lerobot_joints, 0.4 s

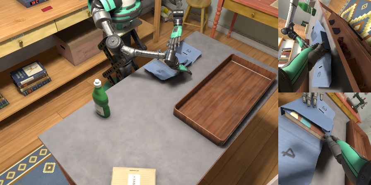R joints 70 27 -58 58 85 -78 -60, 598 -146 969, 3 -14 -99, 14 98 -14, 30, tips 56 104 74, 27 144 96, 4 154 101, -18 145 97, -40 122 85. L joints 35 58 -45 129 58 -56 -30, 427 111 982, 43 7 -90, -19 98 -1, 30, tips 55 -104 75, 25 -144 96, 5 -154 101, -17 -145 97, -40 -123 85. Torso joints 323. Base. Camera 1133 -1047 1967, -46 49 -74, 73 68 0
{"right_j1.pos": 70.2, "right_j2.pos": 26.9, "right_j3.pos": -58.4, "right_j4.pos": 57.7, "right_j5.pos": 85.3, "right_j6.pos": -78.2, "right_j7.pos": -60.3, "right_grip.pos": 31, "right_thumb_x.pos": 56.0, "right_thumb_y.pos": 104.0, "right_thumb_z.pos": 74.0, "right_index_x.pos": 26.5, "right_index_y.pos": 143.9, "right_index_z.pos": 96.4, "right_middle_x.pos": 4.1, "right_middle_y.pos": 153.6, "right_middle_z.pos": 101.4, "right_ring_x.pos": -17.7, "right_ring_y.pos": 145.0, "right_ring_z.pos": 97.3, "right_little_x.pos": -39.8, "right_little_y.pos": 122.5, "right_little_z.pos": 85.4, "left_j1.pos": 35.1, "left_j2.pos": 58.2, "left_j3.pos": -44.6, "left_j4.pos": 128.7, "left_j5.pos": 58.1, "left_j6.pos": -55.9, "left_j7.pos": -30.0, "left_grip.pos": 32, "left_thumb_x.pos": 55.3, "left_thumb_y.pos": -103.5, "left_thumb_z.pos": 74.6, "left_index_x.pos": 25.4, "left_index_y.pos": -144.1, "left_index_z.pos": 96.2, "left_middle_x.pos": 5.5, "left_middle_y.pos": -153.8, "left_middle_z.pos": 101.0, "left_ring_x.pos": -17.2, "left_ring_y.pos": -145.2, "left_ring_z.pos": 97.1, "left_little_x.pos": -40.2, "left_little_y.pos": -122.6, "left_little_z.pos": 85.4, "t1.pos": 323.0, "forward.pos": 0.0, "left.pos": 0.0, "turn_left.pos": 0.0}

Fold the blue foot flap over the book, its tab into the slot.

{"right_j1.pos": 70.3, "right_j2.pos": 26.7, "right_j3.pos": -58.3, "right_j4.pos": 57.3, "right_j5.pos": 85.3, "right_j6.pos": -78.2, "right_j7.pos": -60.6, "right_grip.pos": 30, "right_thumb_x.pos": 55.5, "right_thumb_y.pos": 103.9, "right_thumb_z.pos": 74.4, "right_index_x.pos": 26.7, "right_index_y.pos": 143.9, "right_index_z.pos": 96.5, "right_middle_x.pos": 4.6, "right_middle_y.pos": 153.2, "right_middle_z.pos": 101.8, "right_ring_x.pos": -17.6, "right_ring_y.pos": 145.2, "right_ring_z.pos": 97.2, "right_little_x.pos": -39.8, "right_little_y.pos": 122.6, "right_little_z.pos": 85.3, "left_j1.pos": 34.9, "left_j2.pos": 58.3, "left_j3.pos": -45.0, "left_j4.pos": 128.9, "left_j5.pos": 57.3, "left_j6.pos": -56.2, "left_j7.pos": -29.7, "left_grip.pos": 30, "left_thumb_x.pos": 56.0, "left_thumb_y.pos": -103.4, "left_thumb_z.pos": 74.5, "left_index_x.pos": 27.6, "left_index_y.pos": -142.0, "left_index_z.pos": 98.3, "left_middle_x.pos": 5.1, "left_middle_y.pos": -153.0, "left_middle_z.pos": 101.4, "left_ring_x.pos": -17.8, "left_ring_y.pos": -145.5, "left_ring_z.pos": 96.8, "left_little_x.pos": -40.3, "left_little_y.pos": -122.6, "left_little_z.pos": 85.4, "t1.pos": 322.9, "forward.pos": 0.1, "left.pos": 0.1, "turn_left.pos": 0.0}
